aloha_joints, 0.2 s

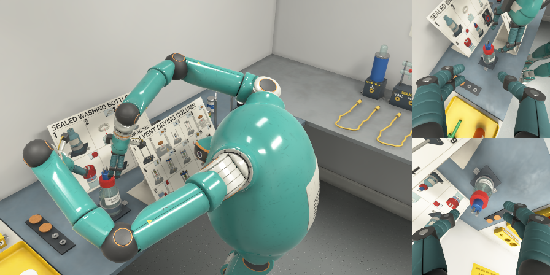R joints 117 16 -83 83 -91 84 153, 443 129 240, 35 -4 -94, -45 87 -20, 79, tips 0 -49 145, 12 48 147, -12 48 147. L joints 52 76 -11 92 -64 90 -148, 472 304 339, 19 -65 -73, -98 -9 -18, 59, tips 0 39 145, 12 -37 146, -12 -37 146. Torso joints 482. Base. Camera -268 1132 1145, 29 -78 -56, -94 -35 0
[0.911, 1.322, -0.194, 1.597, -1.119, 1.578, -2.579, 0.47, 0.000, 0.039, 0.145, 0.012, -0.037, 0.146, -0.012, -0.037, 0.146, 2.047, 0.287, -1.454, 1.454, -1.594, 1.460, 2.664, 0.63, 0.000, -0.049, 0.145, 0.012, 0.048, 0.147, -0.012, 0.048, 0.147, 0.482, 0.000, 0.000, 0.000]

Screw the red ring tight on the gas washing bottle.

[0.911, 1.323, -0.194, 1.598, -1.119, 1.578, -2.579, 0.47, 0.000, 0.039, 0.145, 0.012, -0.037, 0.146, -0.012, -0.037, 0.147, 2.109, 0.274, -1.490, 1.590, -1.683, 1.469, 2.749, 0.63, 0.000, -0.049, 0.145, 0.012, 0.047, 0.147, -0.012, 0.048, 0.147, 0.482, 0.000, 0.000, 0.000]
